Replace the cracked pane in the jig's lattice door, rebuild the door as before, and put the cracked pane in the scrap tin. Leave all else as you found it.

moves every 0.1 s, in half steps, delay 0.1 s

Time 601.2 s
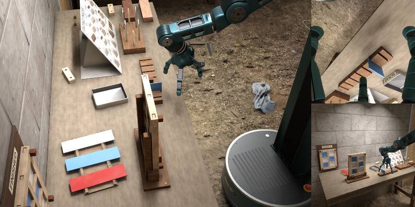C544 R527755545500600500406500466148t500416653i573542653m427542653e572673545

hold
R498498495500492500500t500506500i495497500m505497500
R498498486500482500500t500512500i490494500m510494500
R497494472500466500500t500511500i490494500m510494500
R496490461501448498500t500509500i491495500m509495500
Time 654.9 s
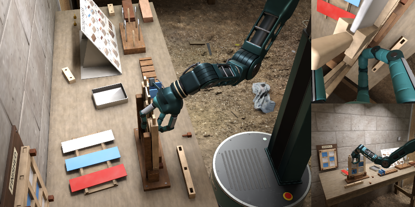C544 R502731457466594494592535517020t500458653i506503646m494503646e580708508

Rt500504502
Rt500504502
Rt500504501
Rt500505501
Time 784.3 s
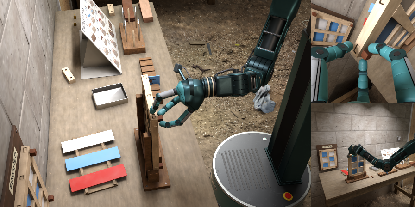C544 R505706446424565492565576507037t500469653i519511654m477513654e591711503

Rt500504500m501500499
Rt500504500
hold
hold
R512490502t500503500i498499500m502499500
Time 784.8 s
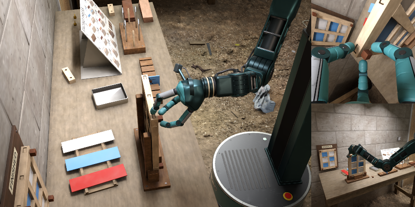C544 R505706446424565492565576507036t500474653i523513653m477513653e591711503

R524480504t500506498i493496497m508496497
R532474505t500502500i498499500m502499500
R533476510
R529492523
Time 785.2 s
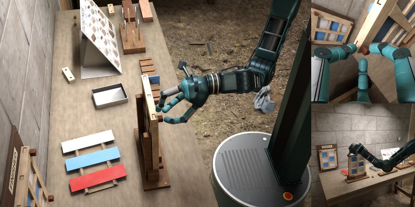C544 R509703446424565491565576507027t500478652i519511651m482511651e593711502

R522514538500498500500
R515540555
R509558570
R505572580
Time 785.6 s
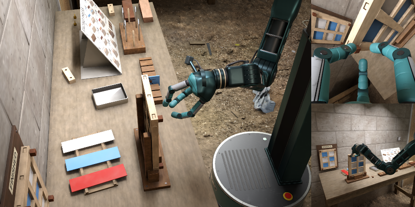C544 R514705454425565491564576508030t500477652i520512653m480512653e596717508

R502580584500498500500
R499584581
R495586578
R493586576500498498500
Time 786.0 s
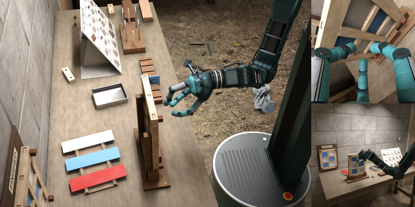C544 R515721470425565490564576508030t500477652i520512653m480512653e603728526

R492588576
R492590576
R492592574502498498500
R490592573
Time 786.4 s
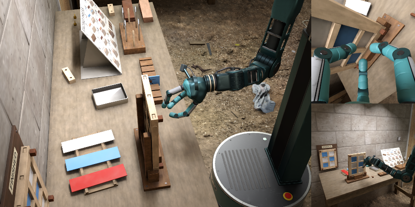C544 R513742488425566489565575509030t500477652i520512653m480512653e613733544

R490590573
R492590574500498500500
R494588574
R495580568
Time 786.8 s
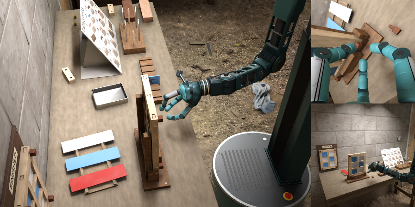C544 R511758502426566488565575511030t500477652i520512653m480512653e618734550

R494568560
R497550544500500498500
R499532528
R500514512
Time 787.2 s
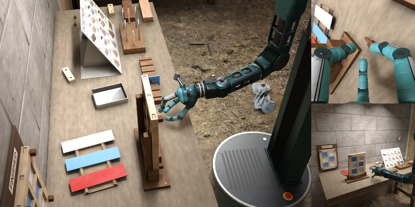C544 R510773514427567488566574511030t500477652i520512653m480512653e622735553

R499506504500500500500
hold
hold
R490506498500498500500
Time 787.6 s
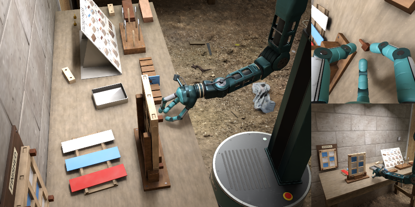C544 R510775516427567488566574511030t500477652i520512653m480512653e622735553

R483512495498496500500
R481518495
R481518495500498500500
R482516497
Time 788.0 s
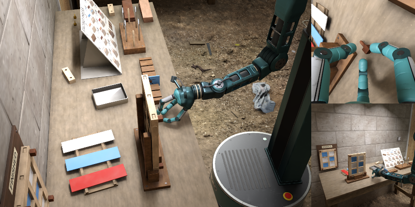C544 R507777515427567486566574512030t500477652i520512653m480512653e619734552

R484512497
R492508499
hold
hold
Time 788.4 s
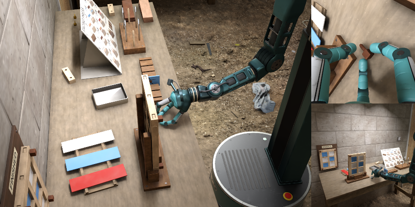C544 R504780514427567486566574512030t500477652i520512653m480512653e615734550

hold
Ri490494500m510494500
hold
Ri489494498m511494498
Ri487493496m513492495
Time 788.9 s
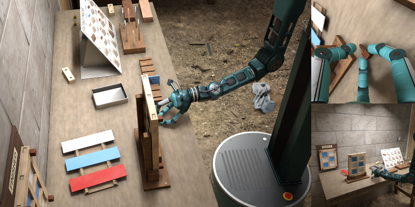C544 R504780514427567486566574512022t500477652i515509653m485509654e616734550

Ri486492494m514492494
Rm514492494
hold
hold
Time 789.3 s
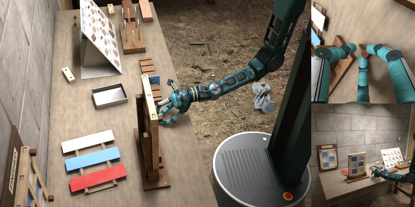C544 R504780515427567486566574512020t500477652i514508654m486508655e616734550

hold
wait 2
R500502502
hold
hold
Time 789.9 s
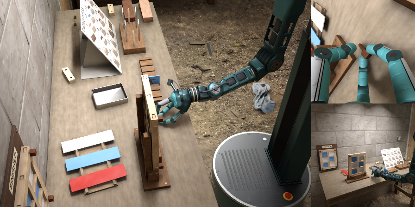C544 R504780515427567486566574512020t500477652i514508654m486508655e616734551

hold
R500486500
R500468500
R501448496500500502500
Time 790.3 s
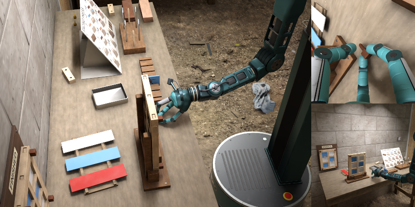C544 R504778515427567486566574512020t500477652i514508655m486508655e616734551

R501436494
R502424486
R504416478500502502500
R507410473
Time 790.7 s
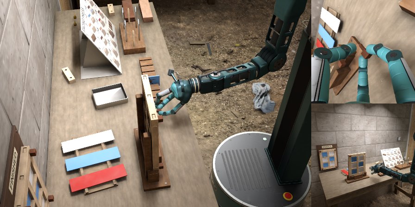C544 R505764513426566486565575512020t500477652i514508655m486508655e618734552

R509404469
R510398463
R512398462
R512398462500500502500
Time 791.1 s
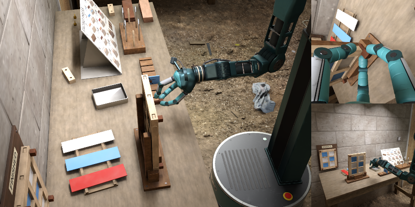C544 R507741505426566486565575511020t500477652i514508655m487508655e615734549

R512398463
R512396465
R512396465500502502500
R506402466
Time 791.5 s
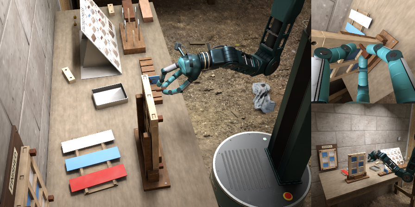C544 R510719498425565486564576511020t500477652i514508655m487508655e607732541

R495416469
R484438475
R476466484
R477490494500500502500
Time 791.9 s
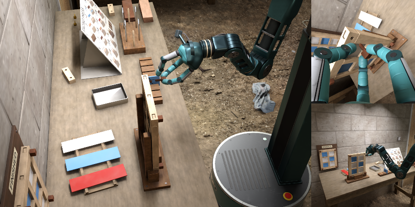C544 R507706492425564487564576510020t500477652i514508655m487508655e598728533

R486498500
R496500501
hold
hold
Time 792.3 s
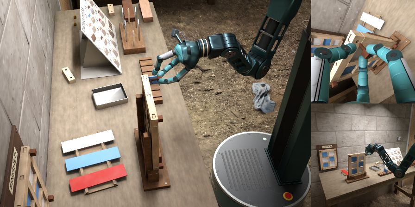C544 R505706492424564487563577510020t500477652i514508655m487508655e597728532

R498500500
R494502499502496500500
R490502500502494500500
R490502500500494500500
R490500498
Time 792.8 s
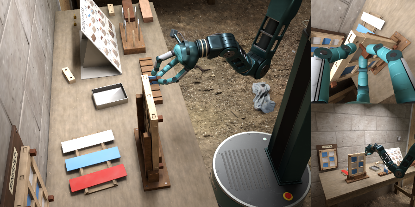C544 R504706492424564486563577512020t500477652i514508655m487508655e597728533

R490500498
R490500498
R490500498
R490498498
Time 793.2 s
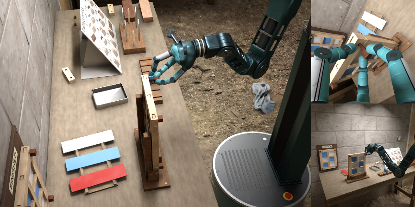C544 R502706491425564484563577513020t500477652i514508654m487508655e595727533

R488500498
R486500498
R486500498
R486500498
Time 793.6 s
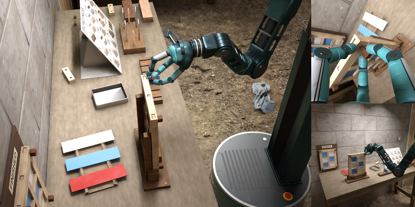C544 R500706491425564484562577513020t500477652i514508654m487508655e594727532

R488502498
R490502498
R492500499
R492500499
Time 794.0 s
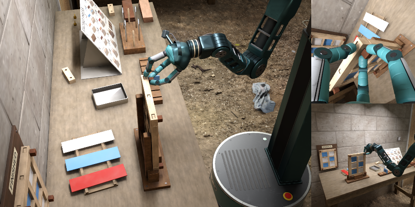C544 R498706491425564484562577513020t500477652i514508654m487508655e592726532

hold
R498500500
hold
hold
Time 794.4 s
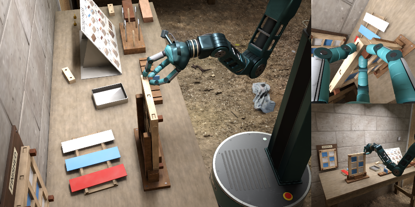C544 R497706491425564484563577513020t500477652i514508655m487508655e592726531

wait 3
Ri487493494
R498502500i494496497m506496497
Ri499500500m500500501
Rt500499500i501500500m499501500
Rt500498500i501501500m499501500
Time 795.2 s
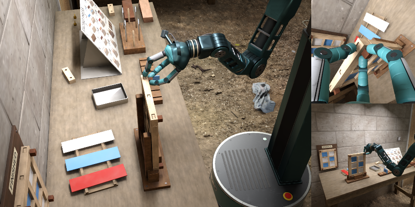C544 R497706491425564484562577513022t500476653i515509655m485509656e592726531

Rt500497500i502501499m499501499
Rt500496500i503502499m498501499
Rt500494500i509505498m491505498
Rt500497500i507504499m491505498
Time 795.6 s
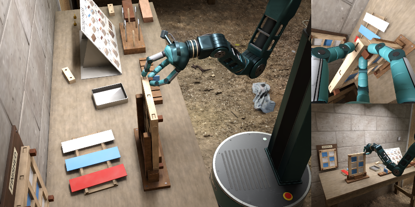C544 R497706491425564484563577513028t500472653i517510654m483510654e592726532

Rt500500499m494503499
Rt500503500i501500500m499501500
Rt500504500
Rm501499499
